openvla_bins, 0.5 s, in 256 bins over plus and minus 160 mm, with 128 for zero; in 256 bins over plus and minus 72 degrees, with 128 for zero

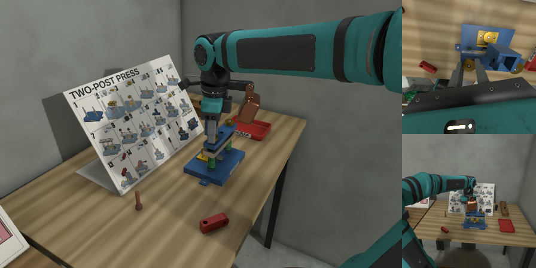R 31 3 766, -1 86 51, 20 -50 84, 27. Camera 530, 1 -86 -51

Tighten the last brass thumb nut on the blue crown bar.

128 128 128 128 132 130 44
